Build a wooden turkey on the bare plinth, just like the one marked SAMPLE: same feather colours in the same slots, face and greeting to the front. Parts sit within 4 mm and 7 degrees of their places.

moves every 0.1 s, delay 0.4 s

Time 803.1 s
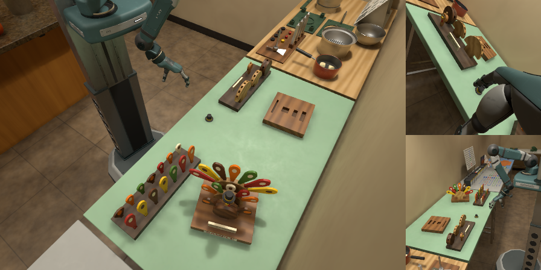C553 R468696478500600501598500479096t515488623i521606624m504606625e481565472

hold
B500500498
B500500492
B500500483
B500500474
R500500499 B500500465
B500500458
B500500451
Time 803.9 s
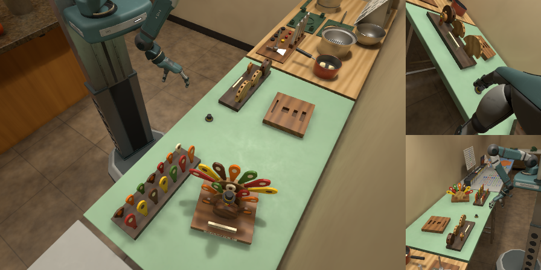C553 R468696477500600500597500476096t515488623i521606624m504606625e480565470

B500500445
B500500438
B500500432
R499500499 B500500427
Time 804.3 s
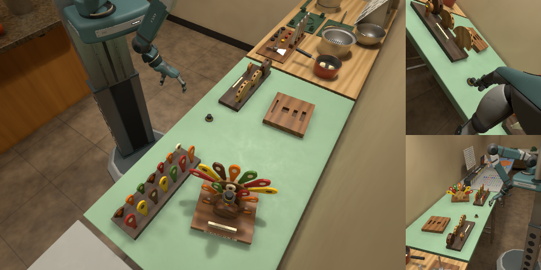C553 R465696467500600500594500465096t515488623i521606624m504606625e476565459

B500500424
B500500421
B500500418
B500500417
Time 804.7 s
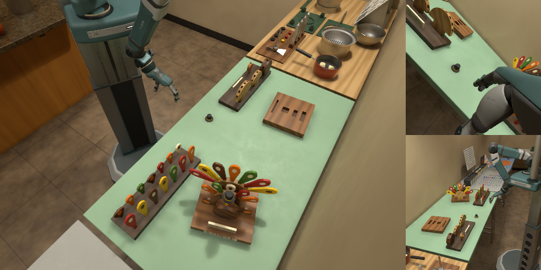C553 R457696453500600500585500447096t515488623i521606624m504606625e466565443

B500500416
B500500416
B500500417
B500500420
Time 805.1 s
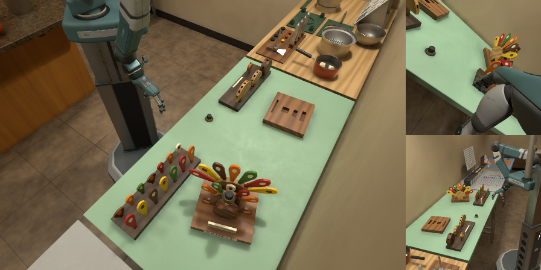C553 R443696439500600500570500428096t515488623i521606624m504606625e450565426

B500500423
B500500426
B500500431
B500500436
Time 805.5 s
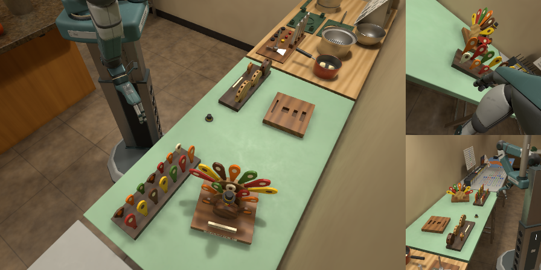C553 R427696427500600500550500413096t515488623i521606624m504606625e430565414

B500500442
B500500449
B500500456
B500500464
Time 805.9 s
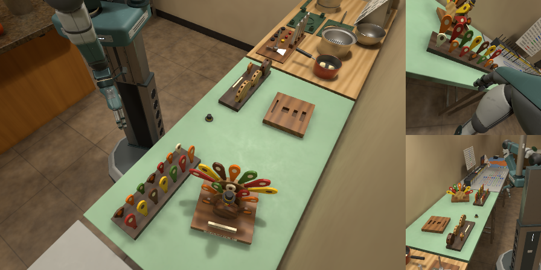C553 R411696421500600500531500405096t515488623i521606624m504606625e411565408

R501500500 B500500472
B500500481
B500500489
B499500496
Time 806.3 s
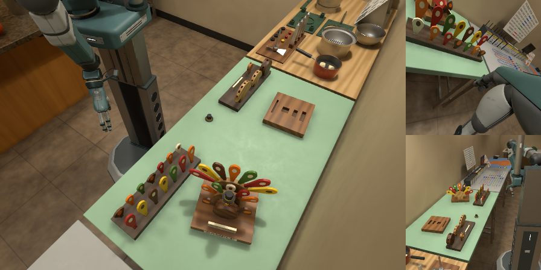C553 R400696419500600500517500402096t515488623i521606624m504606625e399565406

B494500498
B487500497
B479500494
B472500491
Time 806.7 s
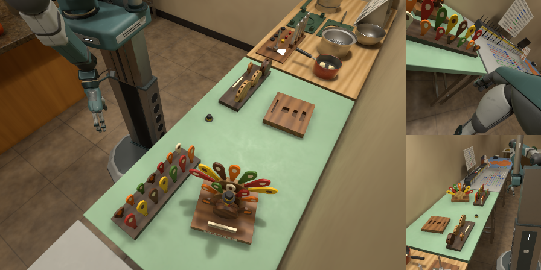C553 R397696419501600500514500401096t515488623i521606624m504606625e395565405

B464500489
B457500487
B451501485
B446501483
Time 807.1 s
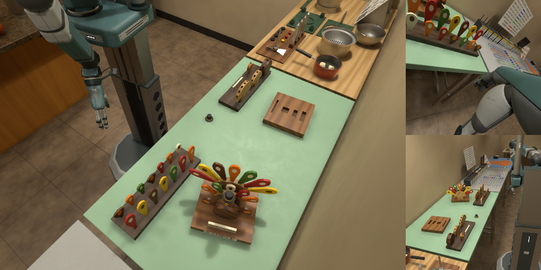C553 R400696426501600500512500401096t515488623i521606624m504606625e398565413

B441501483
B436501481
B433501480
B430501479
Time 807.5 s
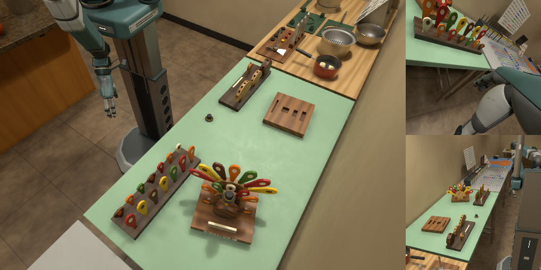C553 R406696444501600500508500400096t515488623i521606624m504606625e403565430

B428502478
B427502477
B428501480
B428501480
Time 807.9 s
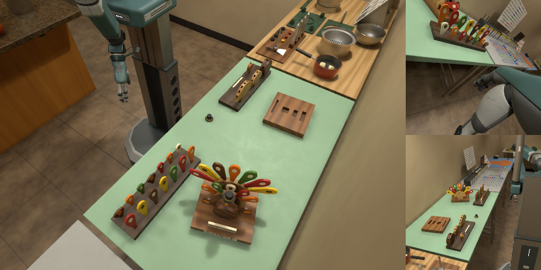C553 R416696468501600500502500400096t515488623i521606624m504606625e413565455

B430502479
B432502479
R499500500 B435501482
R500500500 B440501483
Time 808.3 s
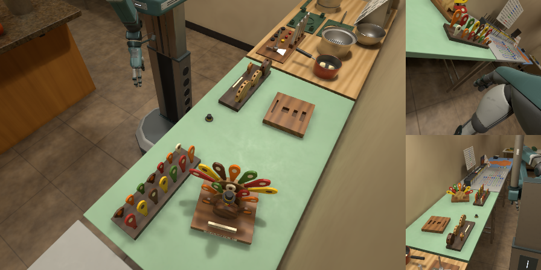C553 R429696494500600500495500400096t515488623i521606624m504606625e425565481

B446501484
B451501485
B456501488
B463501489
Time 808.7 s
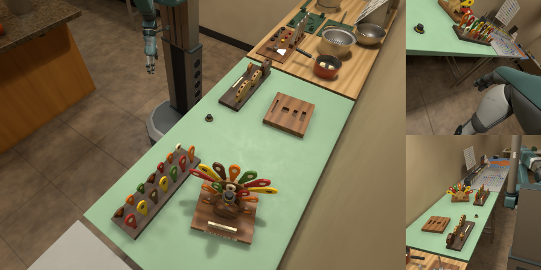C553 R442696517500600500489500401096t515488623i521606624m504606625e437565504

B470500492
B477500495
B486500496
B494500497
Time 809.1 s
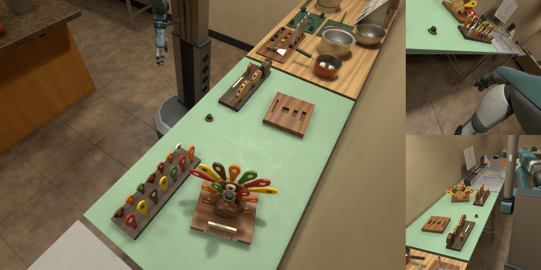C553 R451696531500600500485500401096t515488623i521606624m504606625e445565519

hold
hold
hold
hold
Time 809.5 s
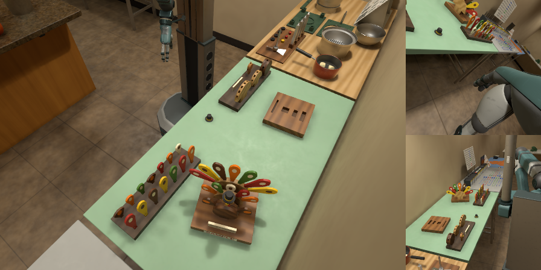C553 R455696537500600500484500401096t515488623i521606624m504606625e449565524

hold
hold
R510493492502496499500t500503501i500497501m500496500
R522486484504492499500t500512501i500488501m500488500
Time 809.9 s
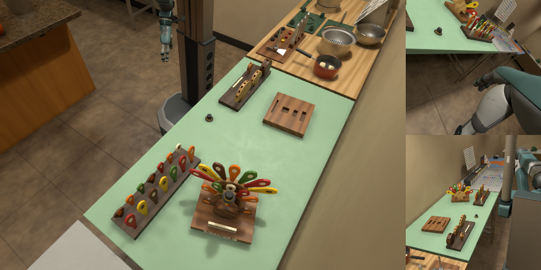C553 R455696536500600500484500401096t515488623i521606624m504606625e449565524

R531478479506488499500m500488500
R536472478507486500500t500512500i500489500m500488500
R538467480507484501500t500511500i500489500m500488500
R539464484506484502500t500512500i500488500m500488500
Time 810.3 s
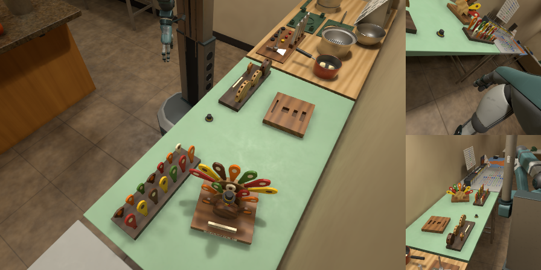C553 R459693533501600503490503401093t515492624i521600626m504601625e454559525

R539461486505483502500t500513500i500489500m500488500
R539460488504483503500t500511500i500489500m500488500
R539459489503483503500t500510500i500488500m500488500
R538459490502484503500t500509500i500489500m500489500
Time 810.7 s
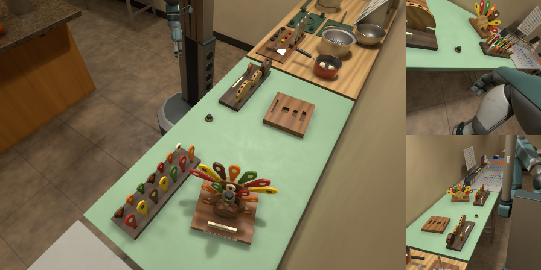C553 R474680525498599512512513402062t515508625i521585626m504585625e469536539

R538459491501484503500t500509500i500494500m500495500
R539458492499484502500t500503500i500496500m500497500
R539459493498485501500
R538459494498486501500t500504499i500495499m500497499
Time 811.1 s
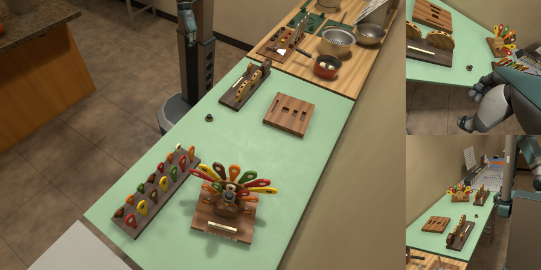C553 R489662520489598515535518408034t515521625i521570626m504570625e475520557

R538458494497487501500t500501500i500499500m500499500
R538459495496488500500t500502500i500501500
R538460497496489499500
R538459499495489499500
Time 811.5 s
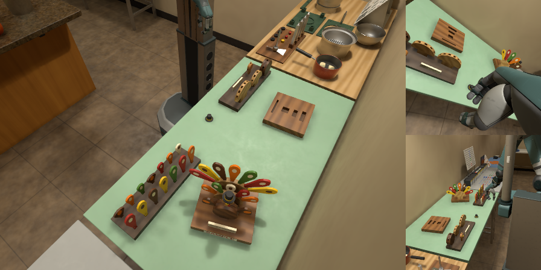C553 R505645516483598510554517418026t515525624i521566626m504567625e476511573

R538459500495489498500
R537459500495490498500
R537460501495491497500
R537461503495491497500
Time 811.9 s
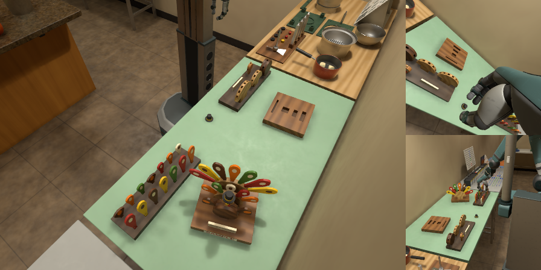C553 R520627514483598500568512428025t515527624i521567626m504567625e474508584

R533464505495492497500
R528468505496494497500
R517481503498497498500
R507494502499499499500
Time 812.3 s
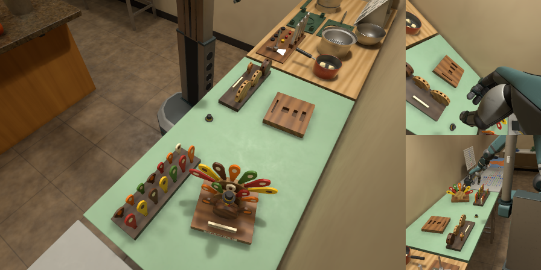C553 R535610514486599490578505438025t515527624i521567626m504567625e472506591

hold
hold
hold
hold
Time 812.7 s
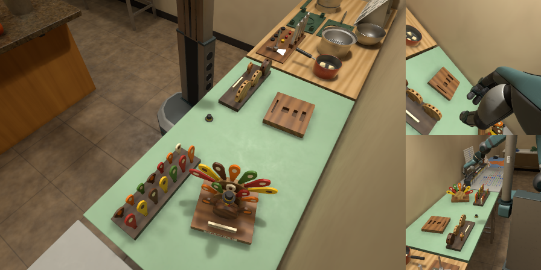C553 R543601515490598486582500442025t515527624i521567626m504567625e471505593

R500501500
R500505500e500505500
R500510500e500510500
R499514500e500515500
R500518500e500518500
R500523500e501521499
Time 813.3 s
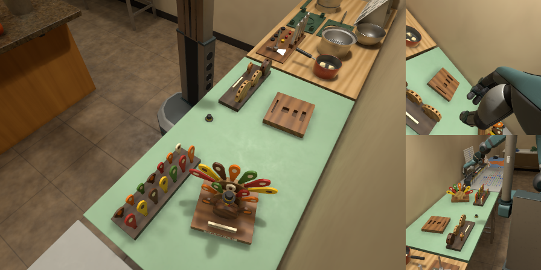C553 R543602515490598486582500442025t515527624i521567626m504567625e472506593

R500527500e502522498
R500524500e501522499
R500522500e500521500
R499521501e500521500
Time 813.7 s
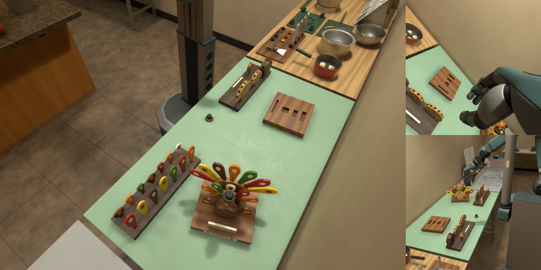C553 R543610515490598486582500442025t515527624i521567626m504567625e472514593

R499520501e500520500
R500520500e500520500
R500519500e500521500
R500520500e500521500
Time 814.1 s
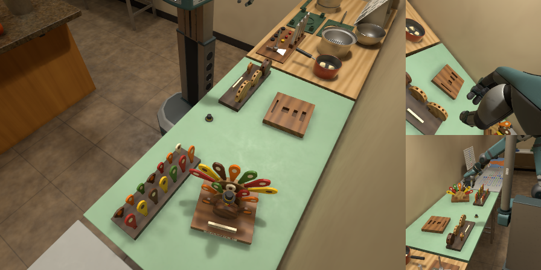C553 R543620515490598486582500442025t515527624i521567626m504567625e472523593

R500520500e500521500
R500521500e500521500
R500520500e500521500
R500521500e500521500
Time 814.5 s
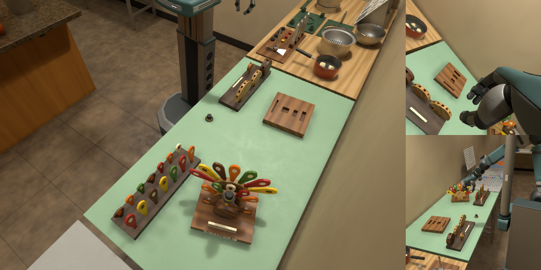C553 R543629515490598486582500442025t515527624i521567626m504567625e472532593

R500521500e500521500
R500521501e500521500
R500521501e500521500
R500520500e500521500
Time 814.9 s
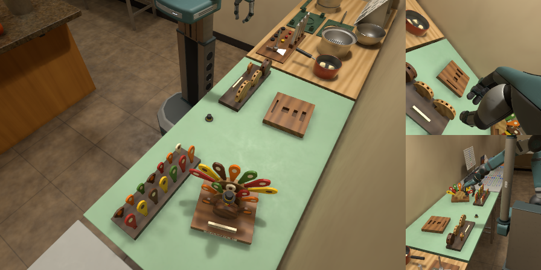C553 R543638515490598486582500442025t515527624i521567626m504567625e472541593

R500520500e500521500
R500520500e500521500
R500520500e500521500
R499521500e500521500
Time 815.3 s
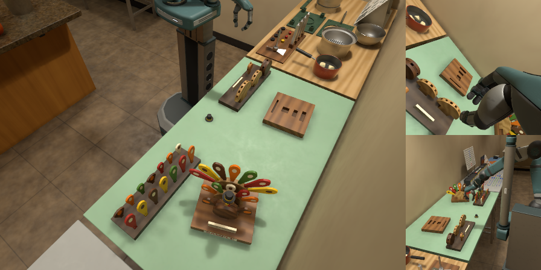C553 R543647515490598486582500442025t515527624i521567626m504567625e472550593

R499519500e499520501
R500514500e498520502
R500509500e498515502
R500504501
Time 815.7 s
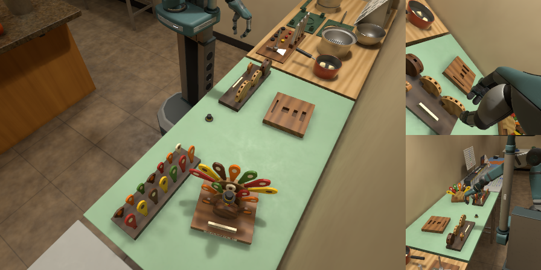C553 R543656515490598486582500442025t515527624i521567626m504567625e472559593

hold
hold
R500501500
hold
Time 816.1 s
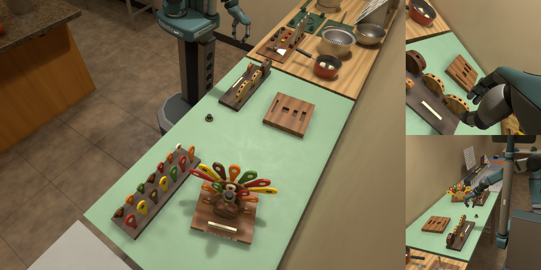C553 R543660515490598486582500442025t515527624i521567626m504567625e471565594

R500501500
R501513498
R503528496
R505540494
R505545494
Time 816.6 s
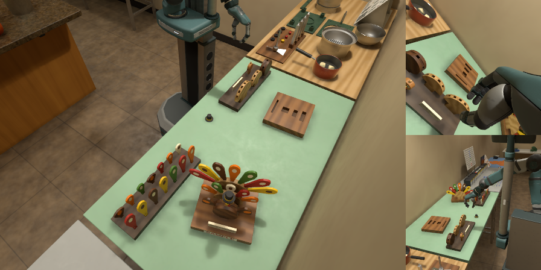C553 R543660515490598486582500442025t515527624i521567626m504567625e471565593

R504548494
R505547493
R505547493
R505548494
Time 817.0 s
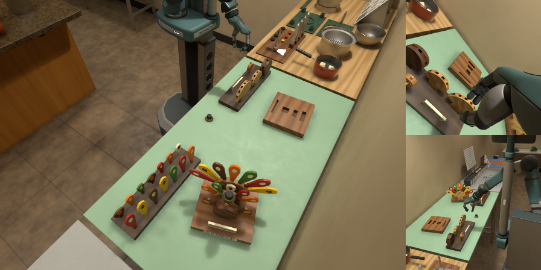C553 R545675513490598486582500442025t515527624i521567626m504567625e479568585

R505547494
R505545494
R504541495
R503536496
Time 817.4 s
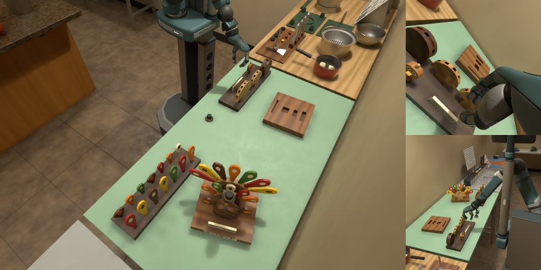C553 R547696510490598486582500442025t515527624i521567626m504567625e490575572

R501529497
R501523497
R500515499500500500500
R500506500
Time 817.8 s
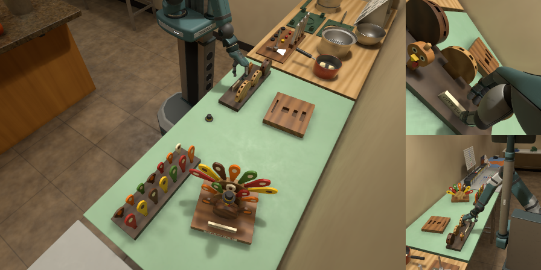C553 R549714507490598486582500442025t515527624i521567626m504567625e499585562

hold
hold
Rt500503500i500496500m500496500
Rt500505500i500494500m500495500
